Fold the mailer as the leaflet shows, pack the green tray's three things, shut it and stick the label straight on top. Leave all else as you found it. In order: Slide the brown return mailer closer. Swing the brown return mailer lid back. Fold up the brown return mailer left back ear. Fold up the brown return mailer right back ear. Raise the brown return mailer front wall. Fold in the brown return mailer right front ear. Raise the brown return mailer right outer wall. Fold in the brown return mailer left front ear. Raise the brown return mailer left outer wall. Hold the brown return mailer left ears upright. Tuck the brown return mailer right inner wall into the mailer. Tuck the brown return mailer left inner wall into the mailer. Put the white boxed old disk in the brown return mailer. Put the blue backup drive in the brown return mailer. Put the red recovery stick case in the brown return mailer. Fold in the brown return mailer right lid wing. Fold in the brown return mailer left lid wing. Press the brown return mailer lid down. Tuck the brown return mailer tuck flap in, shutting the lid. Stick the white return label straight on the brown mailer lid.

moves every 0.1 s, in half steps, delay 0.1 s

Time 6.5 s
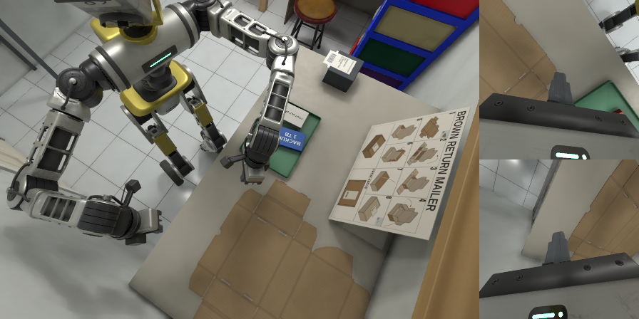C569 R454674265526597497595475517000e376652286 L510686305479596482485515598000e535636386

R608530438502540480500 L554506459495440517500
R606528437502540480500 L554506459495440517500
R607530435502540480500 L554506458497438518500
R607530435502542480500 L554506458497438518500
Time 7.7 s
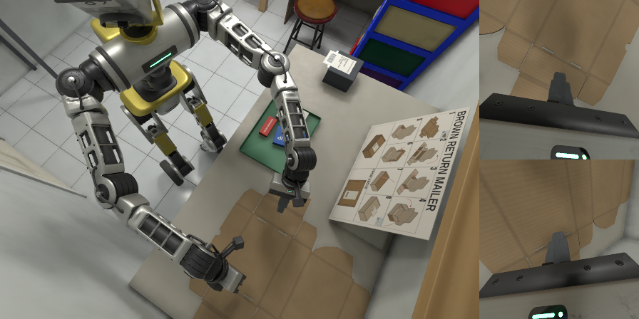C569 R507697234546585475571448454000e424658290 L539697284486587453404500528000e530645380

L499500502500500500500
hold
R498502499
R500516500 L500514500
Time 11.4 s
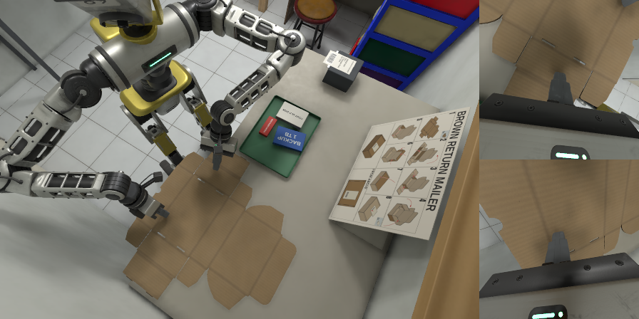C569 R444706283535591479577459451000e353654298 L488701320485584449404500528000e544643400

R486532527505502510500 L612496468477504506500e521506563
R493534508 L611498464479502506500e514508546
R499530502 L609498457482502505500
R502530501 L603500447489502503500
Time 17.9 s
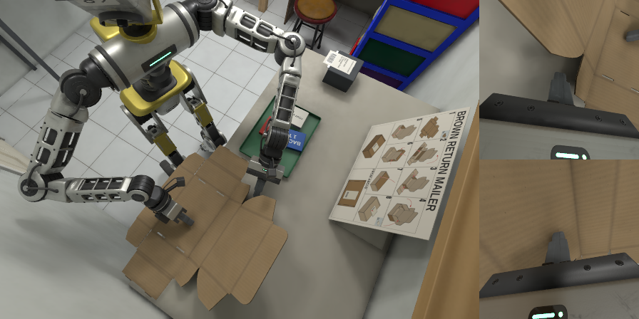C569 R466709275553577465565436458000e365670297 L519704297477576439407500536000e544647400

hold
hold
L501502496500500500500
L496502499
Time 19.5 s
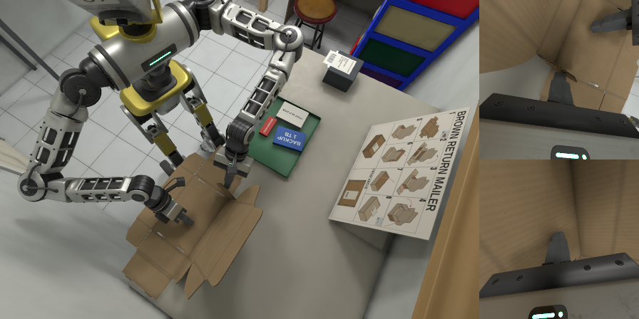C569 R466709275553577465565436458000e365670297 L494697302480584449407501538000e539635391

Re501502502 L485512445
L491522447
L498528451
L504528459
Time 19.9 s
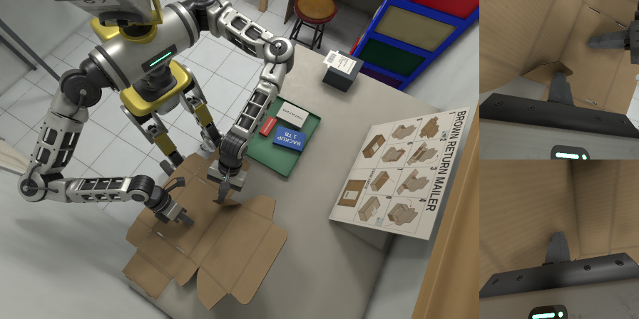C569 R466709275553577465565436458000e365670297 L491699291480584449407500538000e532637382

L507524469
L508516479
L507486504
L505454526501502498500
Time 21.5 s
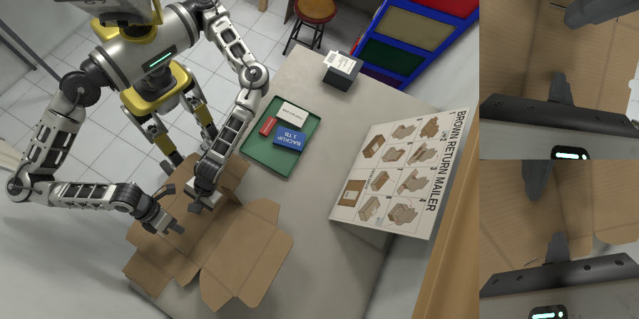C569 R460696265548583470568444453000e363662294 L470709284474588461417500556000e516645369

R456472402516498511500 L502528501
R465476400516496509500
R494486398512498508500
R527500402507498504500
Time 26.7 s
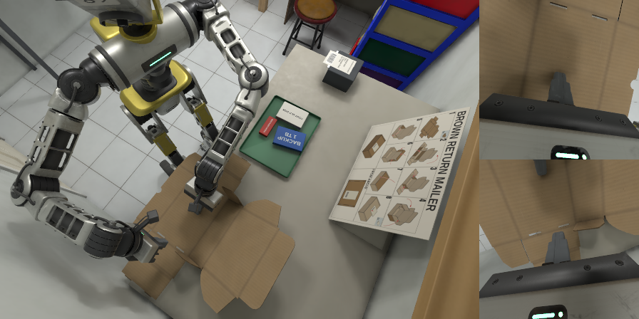C569 R448691260536593499579469447000e370659290 L470709284473588460417500556000e516646369

R438518563489478474500
R446518563489476474500e406356570
R443520567488476471500e436354575
R436522562488480469500e452386580
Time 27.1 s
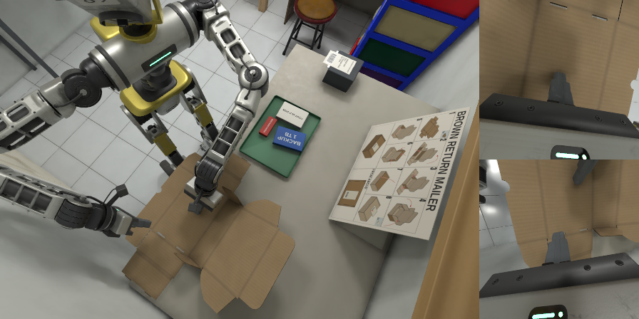C569 R434694274553585497578449464000e343637304 L470709284473588460417500556000e516646369

R438536561489484474500
R445550559490486478500
R458572557494488486500
R471594550498494493500
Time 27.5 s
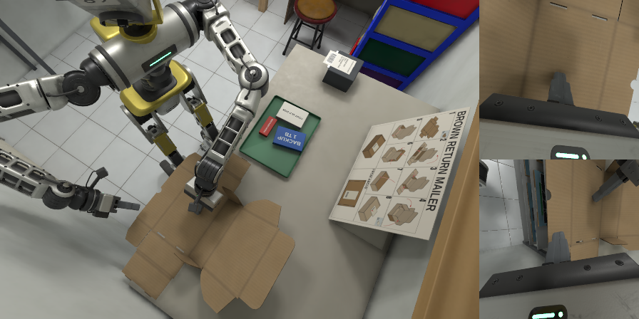C569 R422702288568573497571433478000e335621319 L470709284473588460417501556000e516646369

R492598535
R509586511
R528564489
R541542474
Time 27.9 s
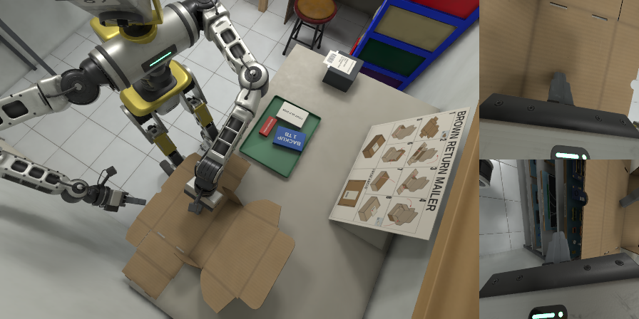C569 R421721293570572498570432479000e335630316 L470709284473588460417501556000e516646369

R542520471
R535504473
R519484485
R501466496
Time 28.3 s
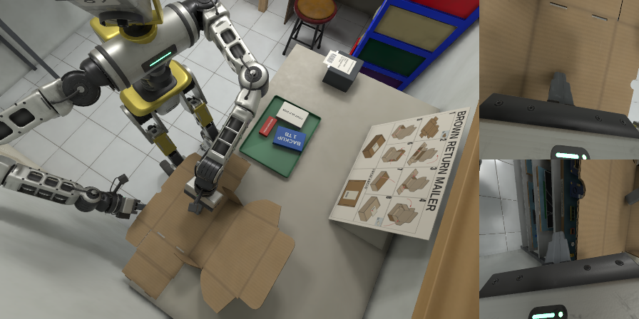C569 R429724288569572498570432479000e340637308 L470709284473588460417501556000e516646369

R491454502
R496448501
R502450499
R509450492
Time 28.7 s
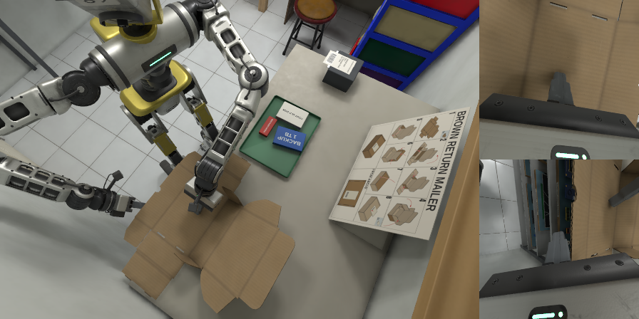C569 R428714289569572498570432479000e338631311 L470709284473588460417501556000e516646369

R514452487
R519452485
R524458482
R530464477
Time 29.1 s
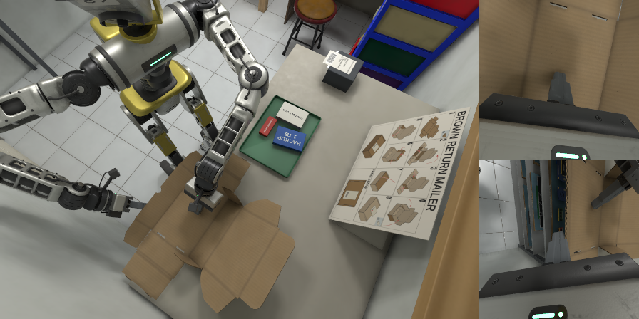C569 R431704287569572498570432479000e337627313 L470709284473588460417501556000e516646369

R537470473
R542476471
R544486469
R547498468
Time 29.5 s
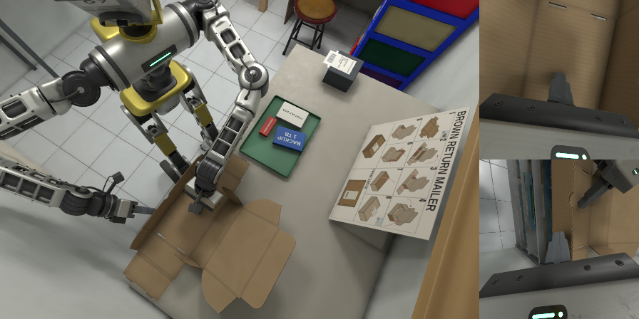C569 R438699282569573499571433479000e339631310 L470709283473587459417501556000e516646369

R544508469 L499528504504500499500
R541518473
R534522477
R523520484
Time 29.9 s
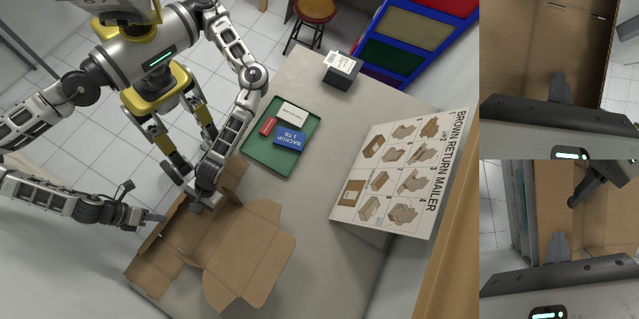C569 R446700276569572499571432479000e344640304 L470709283474587459417501556000e516646369

R503506497
R480490513
R457484525
R440492534
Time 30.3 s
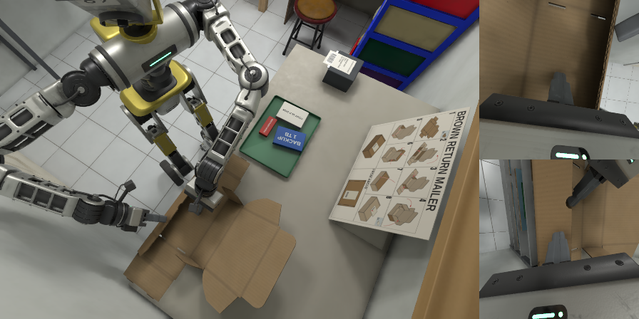C569 R445699277570572498570432479000e344640304 L470709283473587459417501556000e516646369

R429512523501504504500
R419530499502512507500
R420534466503526511500
R427526435505540518500
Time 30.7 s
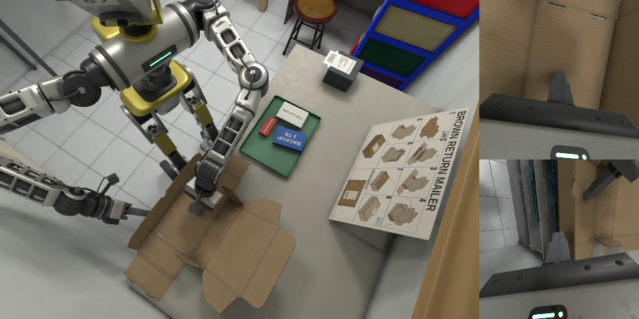C569 R429702280567574494571434474000e338627312 L470709283473587459417501556000e516646369

R440518426506544521500
R449514433505540520500
R465510454502526513500
R485506479
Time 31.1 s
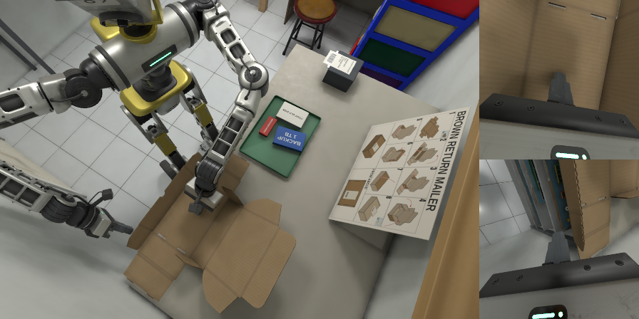C569 R417705267552583479568445452000e339621313 L470709283474587459417501556000e516646369

hold
R501502498500502500500
hold
hold
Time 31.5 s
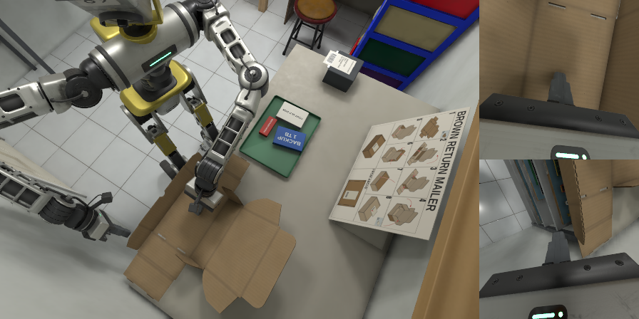C569 R416705265551583477567445450000e339621313 L470709283474587459417501556000e516646369

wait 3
R502502499
hold
hold
R503500497
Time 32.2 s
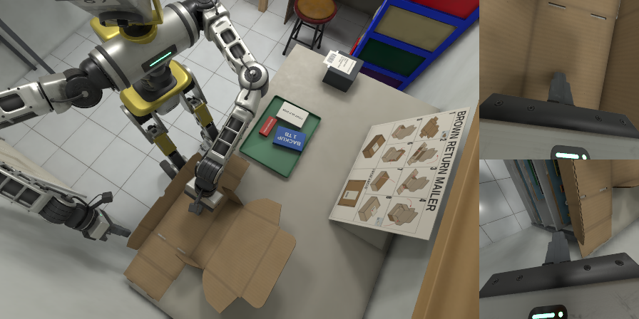C569 R416705266551583477567445450000e339621313 L470709283474587459417501556000e516646369

R515492484502496501500
R532482468501494502500
R542480462507494504500
R544484465514494508500
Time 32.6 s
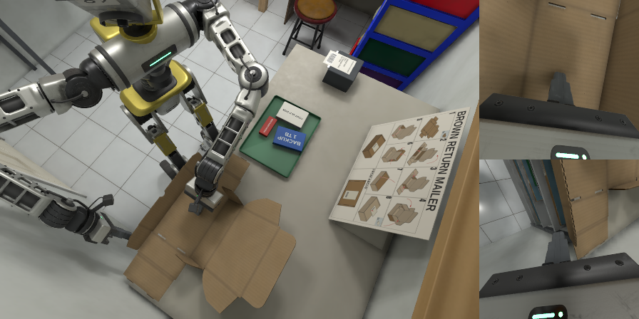C569 R420703263551584479569446451000e340624311 L470709283474587459417501556000e516646369

R548488472520496510500
R553490482522496511500
R557492496524496511500
R557496511523496513500
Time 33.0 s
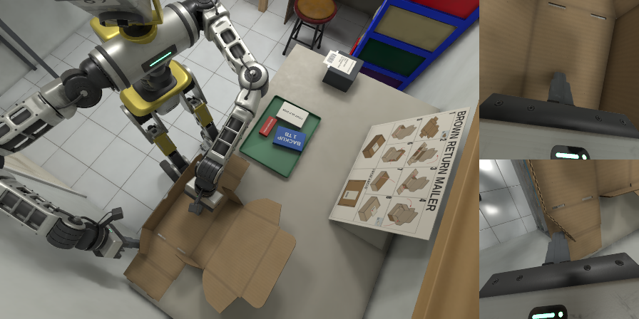C569 R430700257546589492574457448000e346642302 L470709283474587459417501556000e516646369

R553502526521496513500
R547506539520494510500
R533512549517496507500
R523514555515496506500
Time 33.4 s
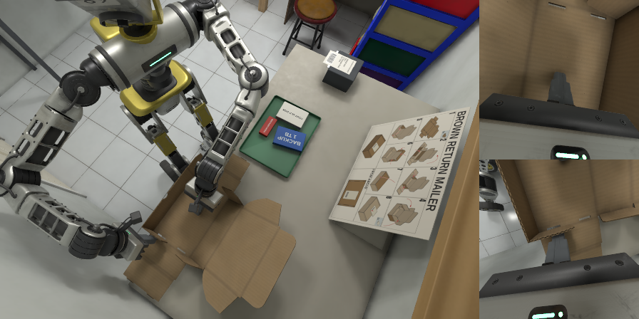C569 R441699262538592508579473445000e359657295 L470709283474587459417501556000e516646369

R511516553513498506500
R502516544511498505500
R492516535507498504500
R491510522
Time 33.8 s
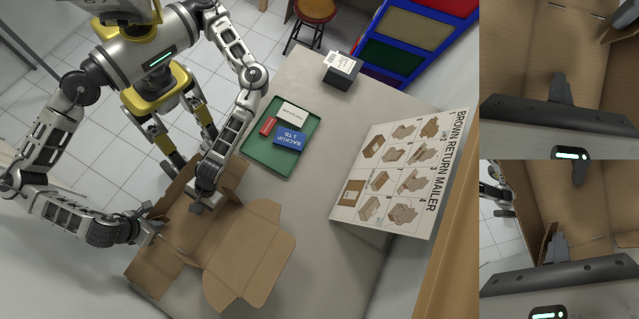C569 R444702273534593517581481444000e360659295 L470709283473587459417501556000e516646369

R500490487499500498500
R503466453491502495500
R489450438483504489500
R467448440473506484500
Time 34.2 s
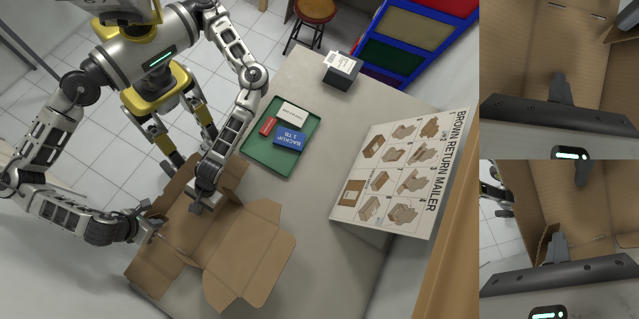C569 R443699272534593516581479444000e360658295 L470709283473587459417501556000e516646369

R444462450466508480500
R433478459463508477500
R430498463464508475500e427358570
R431534459462508474500
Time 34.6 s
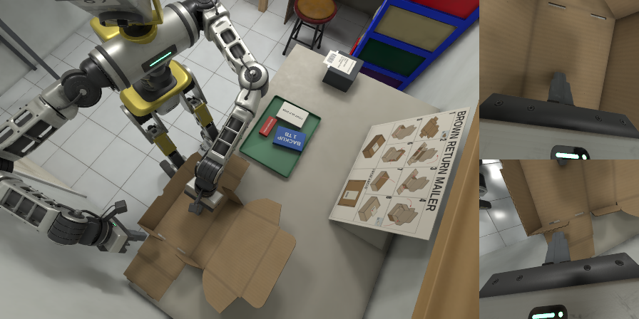C569 R432691262548588493573456448000e345640303 L470709283474587459417501556000e516646369

R434560454464510475500
R445568459469508478500
R459560463474506482500
R466558467479506487500
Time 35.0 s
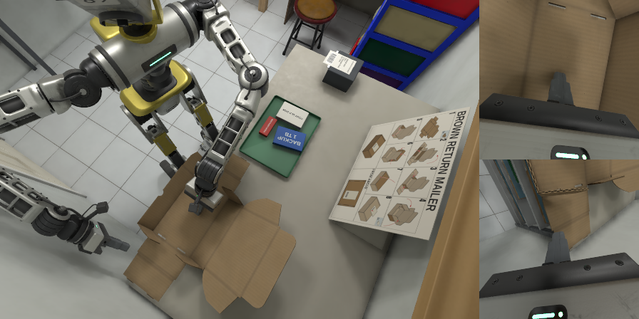C569 R419700254561573469561432458000e338625312 L470709283474587459417501556000e516646369

R480564475485504494500
R493570481492502498500
R510560480
R526538474500500500500
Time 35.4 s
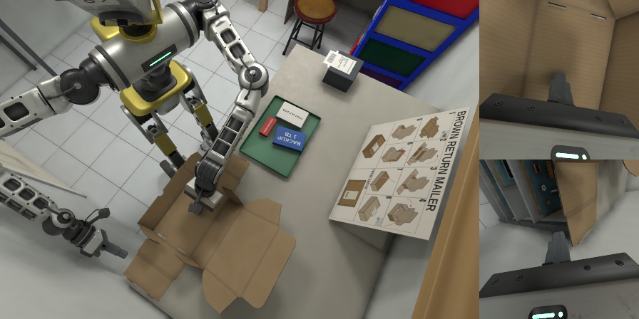C569 R414713249564565459554424465000e337635311 L470709283474587459417501556000e516646369

R535514473
R535494475
R523472480
R512450487
